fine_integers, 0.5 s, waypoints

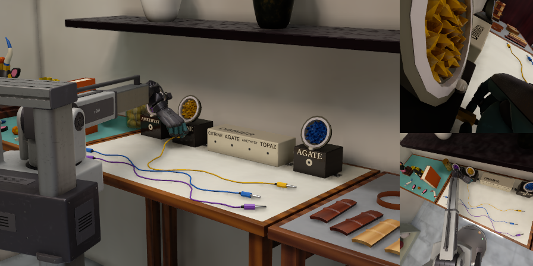R 832 -41 32, 20 -9 -98, -37 -93 1, 0, tips 15 33 104, 19 62 105, 7 33 70, -8 29 64, -18 31 56. Base. Camera -1407 -1096 674, 89 38 -24, 39 -92 -1
83217,-4056,3231,30216,-5836,3279,0,1519,3302,10410,1853,6224,10469,693,3262,7032,-789,2900,6449,-1752,3061,5641,0,0,0

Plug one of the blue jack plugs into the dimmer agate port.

79807,-1766,6730,30589,-4264,3296,2037,1638,2030,10552,1635,7557,10524,594,3593,8454,-852,3039,7171,-1769,3090,6482,-17,9,2
